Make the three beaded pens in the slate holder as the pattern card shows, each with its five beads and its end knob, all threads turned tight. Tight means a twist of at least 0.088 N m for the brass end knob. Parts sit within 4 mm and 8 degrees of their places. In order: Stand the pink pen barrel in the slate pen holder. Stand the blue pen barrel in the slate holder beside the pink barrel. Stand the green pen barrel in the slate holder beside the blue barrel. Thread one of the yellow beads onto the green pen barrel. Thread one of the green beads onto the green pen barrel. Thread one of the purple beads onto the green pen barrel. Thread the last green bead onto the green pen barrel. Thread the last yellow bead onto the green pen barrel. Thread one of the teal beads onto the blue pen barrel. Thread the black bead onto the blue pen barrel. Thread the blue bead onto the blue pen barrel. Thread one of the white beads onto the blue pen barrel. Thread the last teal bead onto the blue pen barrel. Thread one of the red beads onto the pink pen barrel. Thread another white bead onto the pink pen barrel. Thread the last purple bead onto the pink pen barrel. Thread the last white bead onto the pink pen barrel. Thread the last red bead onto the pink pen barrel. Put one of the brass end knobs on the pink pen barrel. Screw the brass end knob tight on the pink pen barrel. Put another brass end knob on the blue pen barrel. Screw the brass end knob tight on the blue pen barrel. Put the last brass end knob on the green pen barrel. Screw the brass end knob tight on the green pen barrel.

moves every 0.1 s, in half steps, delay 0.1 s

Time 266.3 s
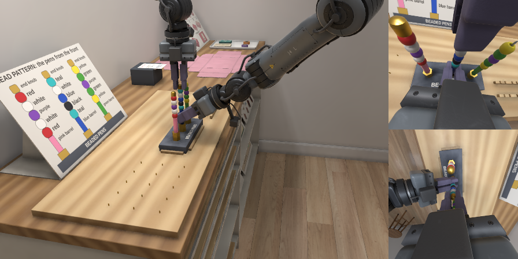C525 R483582496500600500406500535013e499489563 L480605497421553531537500593010e567520426

R500500500500602500500e498498500
R500500500500602500500e498498500
R500500500500602500500e498498500
R500500500500602500500
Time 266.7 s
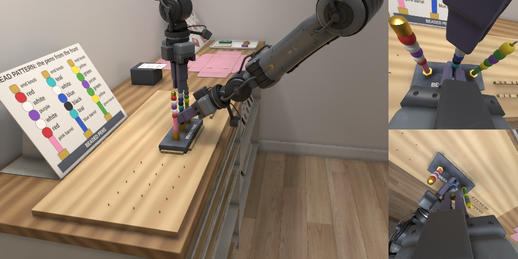C525 R483582496500600500458500591013e499488563 L480605497421553531537500593010e567520426

R500500500500572500500
R500500500500530500500
hold
hold
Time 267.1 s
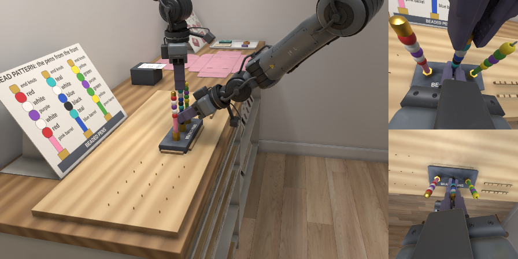C525 R483582496500600500499500600013e501491563 L480605497421553531536500593010e567520426

hold
R500500500500500500509 L500500500500500500516
hold
hold
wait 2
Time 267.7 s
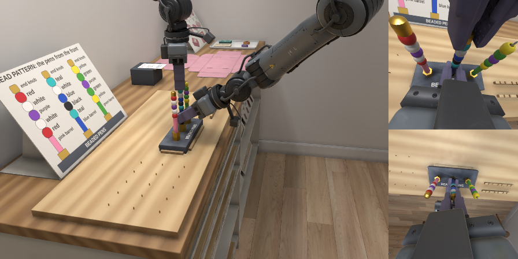C525 R483582496500600500499500600013e501491563 L480605497421553531536500593026e567520426

R500500500500500500509
hold
R500500500500512500500
R500500500500526500500e502500502
R500500500500524500500
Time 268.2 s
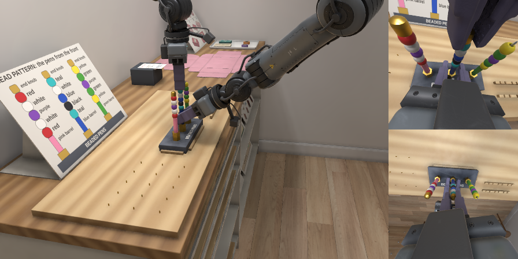C525 R483582496500600500506500600013e501491563 L480605497421553531536500593026e567520426

R500500500500512500500
R500500500500500500500
R500500500500490500500
R500500500500490500500
